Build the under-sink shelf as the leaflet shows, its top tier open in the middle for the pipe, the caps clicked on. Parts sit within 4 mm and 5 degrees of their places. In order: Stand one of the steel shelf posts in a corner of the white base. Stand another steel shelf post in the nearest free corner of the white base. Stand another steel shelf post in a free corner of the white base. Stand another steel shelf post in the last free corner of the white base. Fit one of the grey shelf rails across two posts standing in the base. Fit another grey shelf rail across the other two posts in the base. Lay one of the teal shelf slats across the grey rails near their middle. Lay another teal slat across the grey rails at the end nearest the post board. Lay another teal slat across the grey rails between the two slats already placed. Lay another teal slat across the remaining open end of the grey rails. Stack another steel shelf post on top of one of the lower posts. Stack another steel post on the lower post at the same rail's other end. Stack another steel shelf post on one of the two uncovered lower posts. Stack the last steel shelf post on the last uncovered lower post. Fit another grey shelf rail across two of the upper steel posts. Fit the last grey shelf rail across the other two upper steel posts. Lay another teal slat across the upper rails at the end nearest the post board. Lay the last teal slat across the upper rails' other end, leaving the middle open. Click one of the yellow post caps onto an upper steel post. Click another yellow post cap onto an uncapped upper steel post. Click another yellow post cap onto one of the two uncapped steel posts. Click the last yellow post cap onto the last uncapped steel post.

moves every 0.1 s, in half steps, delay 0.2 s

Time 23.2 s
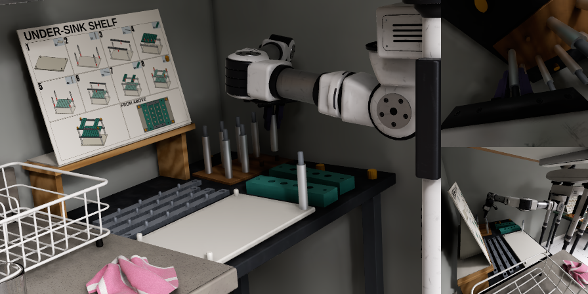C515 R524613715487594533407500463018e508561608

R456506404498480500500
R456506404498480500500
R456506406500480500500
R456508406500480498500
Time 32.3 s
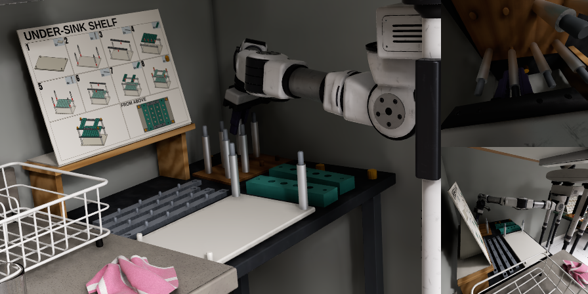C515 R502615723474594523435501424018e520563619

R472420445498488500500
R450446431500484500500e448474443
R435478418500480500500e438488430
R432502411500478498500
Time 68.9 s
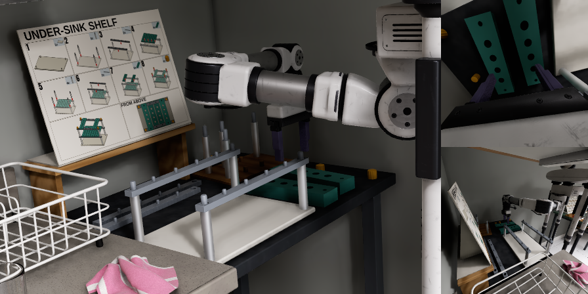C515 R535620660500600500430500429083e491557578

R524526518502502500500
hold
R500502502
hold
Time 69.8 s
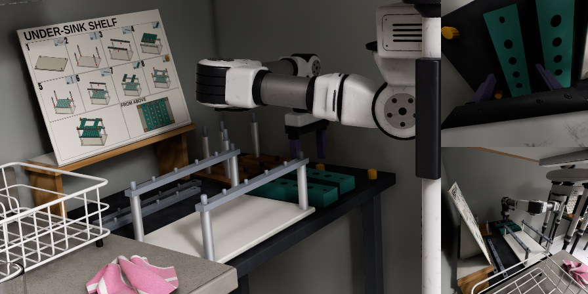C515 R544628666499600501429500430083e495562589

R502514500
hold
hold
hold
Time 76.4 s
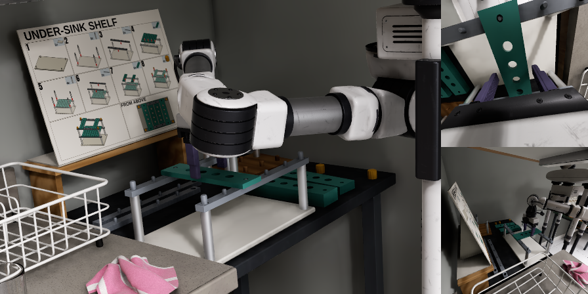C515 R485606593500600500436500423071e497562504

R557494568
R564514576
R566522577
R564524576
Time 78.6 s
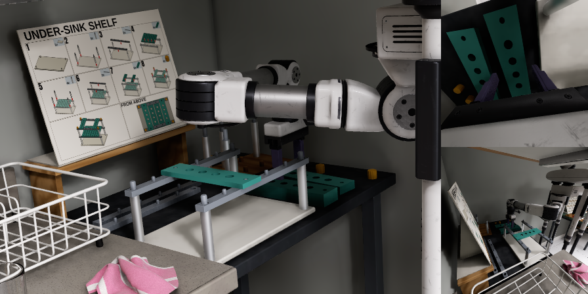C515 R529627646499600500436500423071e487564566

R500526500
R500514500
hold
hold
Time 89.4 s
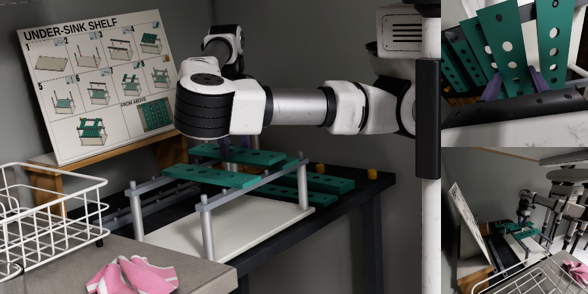C515 R499602609500600500435500424057e490559520

hold
hold
hold
hold
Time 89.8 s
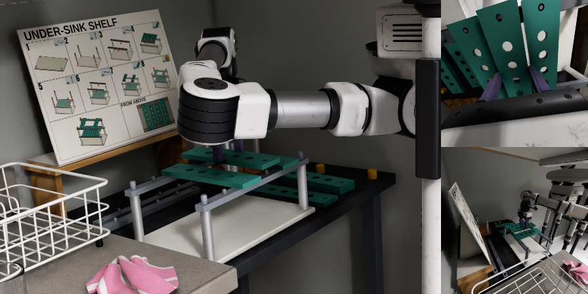C515 R496602606500600500435500424057e491560517

hold
R500502500
R500506498500498500500
R500510498
R500512500
R500512502
R500510502
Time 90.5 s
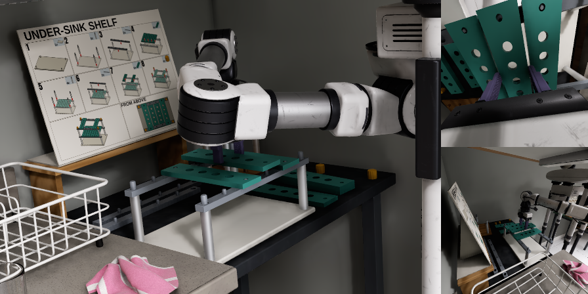C515 R496604606500600500436500423057e491560516

R500508500
hold
R500502500
hold
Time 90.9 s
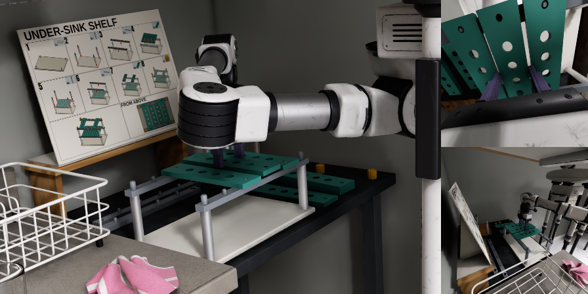C515 R496606606500600500436500423057e491561516

hold
R500500500500500500514
hold
hold
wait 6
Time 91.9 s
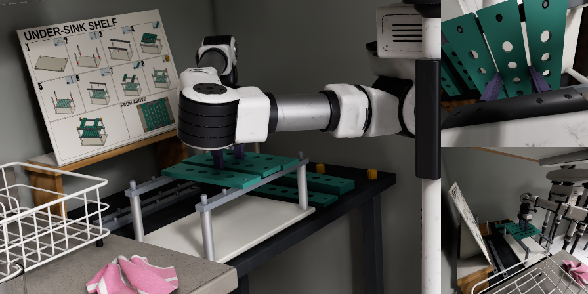C515 R496606606500600500436500423057e491562516

hold
hold
R500496500
R507486505
R523466526
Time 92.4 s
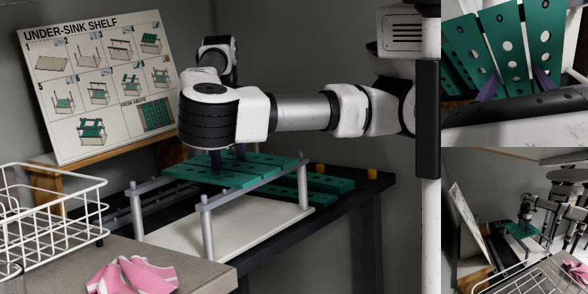C515 R496606606500600500436500423071e491562516

R541456550
R560472572
R569494583
R573506585
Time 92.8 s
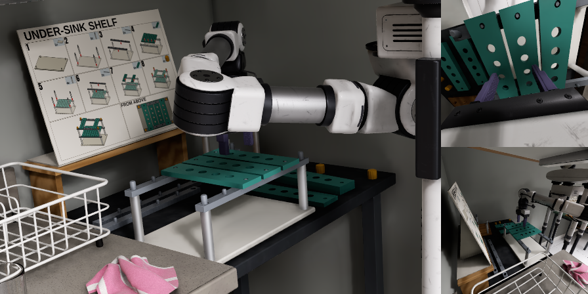C515 R502599613500600500436500423071e489558523

R573512585
R571522583
R566538577
R555562567
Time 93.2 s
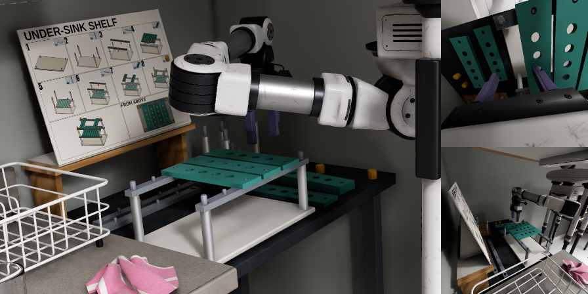C515 R517601632500600500436500423071e486554544

R543582550
R527598531502502500500
R514600515
R506586503
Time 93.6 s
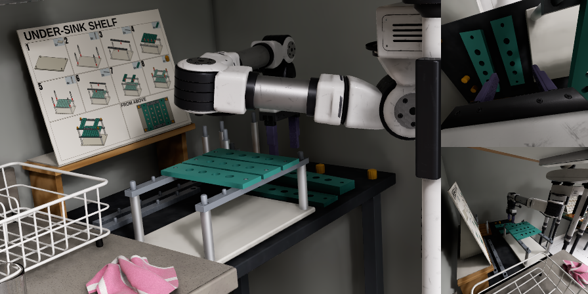C515 R528615644499600500436500423071e487557563

R502562500
R500532500500500500500
R500510500
hold
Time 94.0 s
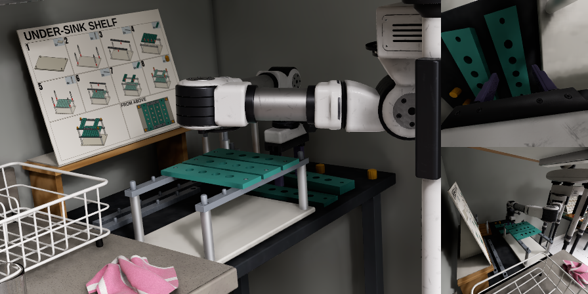C515 R529632646499600500435500424071e487566566

hold
hold
R500516500
R500532500
R500534500
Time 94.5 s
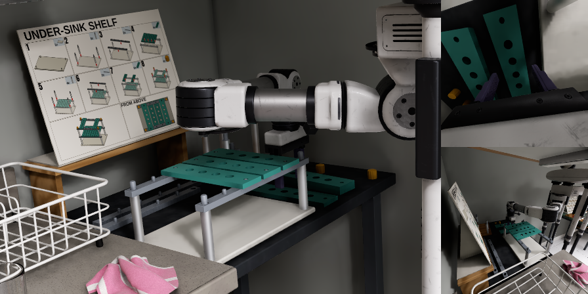C515 R529632646499600500435500424071e487567566

R500526500
R500516500
hold
hold
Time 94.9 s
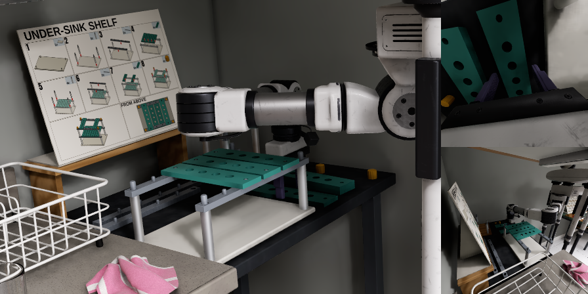C515 R529639646499600500435500424071e487570566

hold
R500498500500500500460
R500498500500500500460
R500500500500500500460
hold
R500500500500500500460
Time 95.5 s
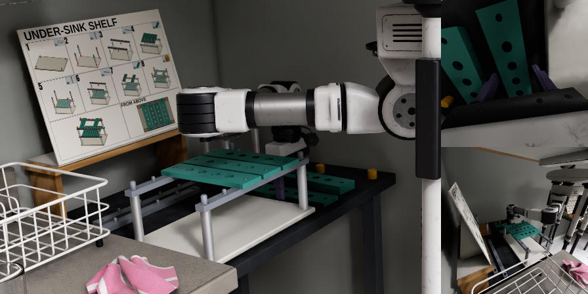C515 R529639646499600500435500424071e487570566

R500500500500500500490
R500496500500500500490
R500488500500500500490
R500464500
R500432500
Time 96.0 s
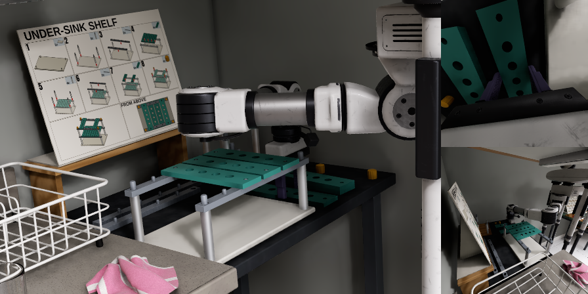C515 R529639646499600500435500424057e487570566

R498406500
R498394500
R496394498
R491394493
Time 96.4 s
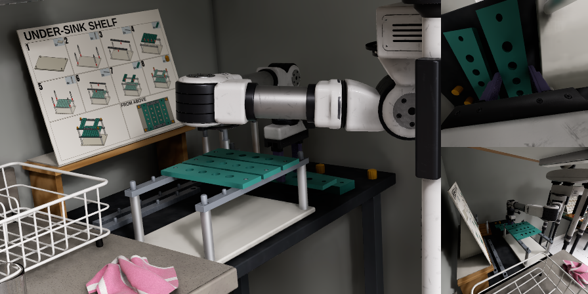C515 R529626646499600501435500424057e487563566

R480402478e503462474
R464414460
R450440441
R438466426
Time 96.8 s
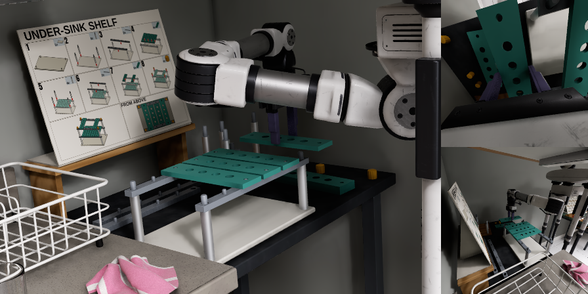C515 R527603644499600500435500424057e488553562

R433490421
R431504419
R431512419
R431514419e518502400
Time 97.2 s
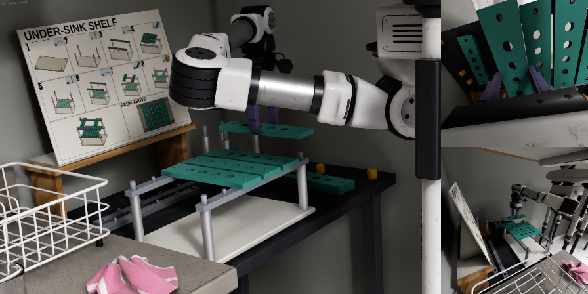C515 R515595629500600501435500424057e487552544

R431514417e528486399
R431512417e530496404
R431512419
R429514419
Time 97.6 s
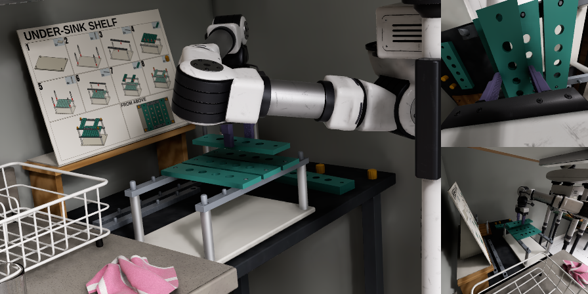C515 R500598611500600500435500424057e490553522

R429514419
R431512419
R440510428
R454510445
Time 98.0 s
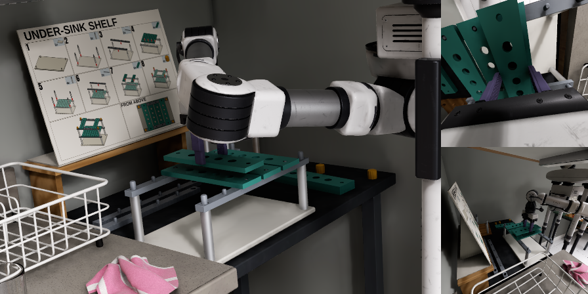C515 R485601594500600500435500424057e497558505

R470506465
R484502484
R493500495
hold
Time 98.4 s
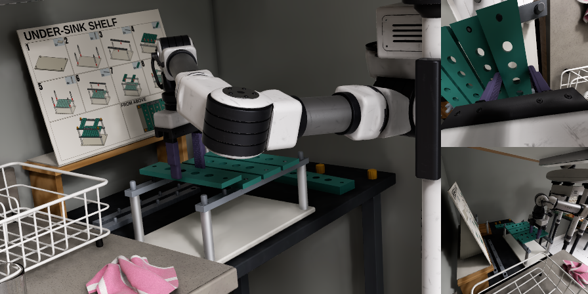C515 R475603581500600500435500424057e502561496

hold
hold
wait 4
R502504500500498500500
R502508500
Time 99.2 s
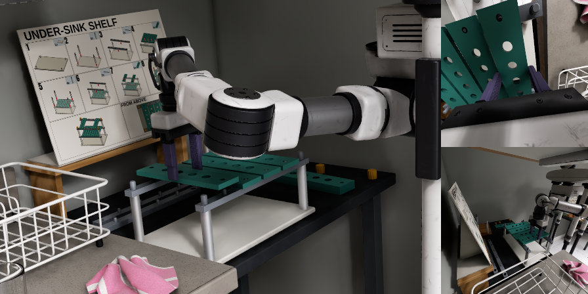C515 R474603581500600500435500424057e502561496

R500512500
R500512500
R500512500
R500510498
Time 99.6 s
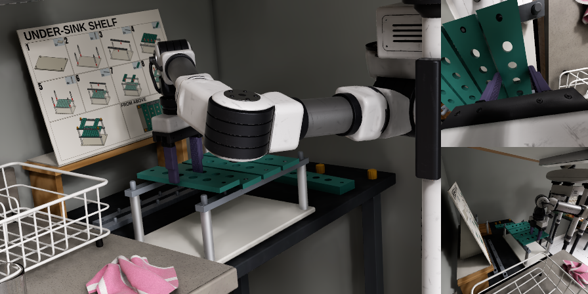C515 R475605581500600500436500423057e502562496

hold
hold
R500500500500500500510
R500500500500500500507
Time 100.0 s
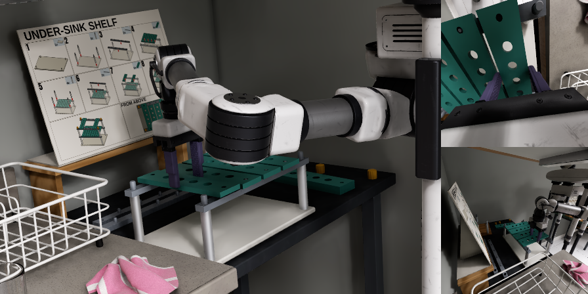C515 R475606580500600500436500423057e502563495

hold
hold
hold
R500498500
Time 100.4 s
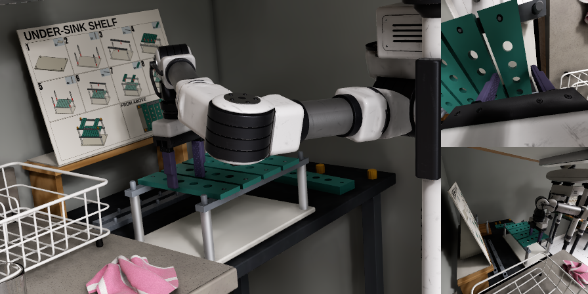C515 R475606580500600500436500423066e502563495

R500494502
R504478520500498502500
R507456546502494504500
R512456575504492504500
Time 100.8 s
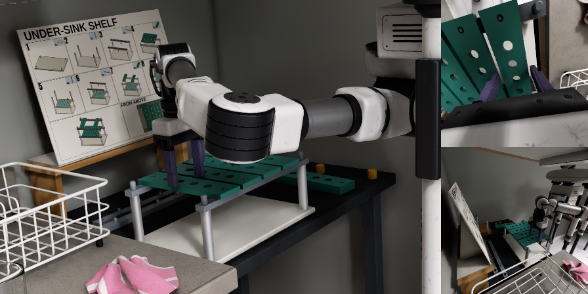C515 R475605581500600500436500423064e502562495

R516476597505490506500
R519494609505488506500
R520500613505486508500
R520502611505488508500
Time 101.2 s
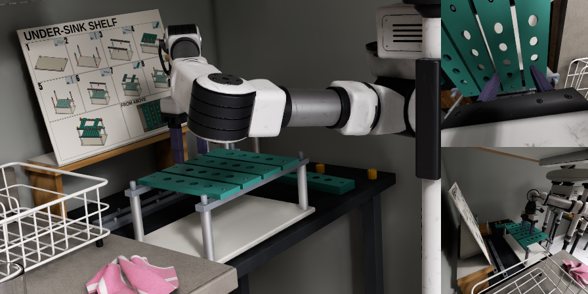C515 R477598598496600502441500419064e496557506

R520502611507488507500
R520502611507488507500
R518502611505488508500
R518502611505488508500
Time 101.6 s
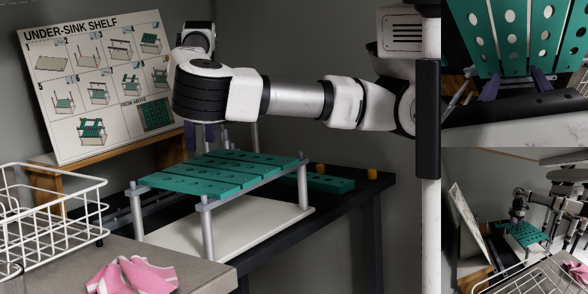C515 R482599622490599505449500414064e489553526

R518502611505488508500
R519502609505488508500
R517502609505488508500
R517502609505488508500
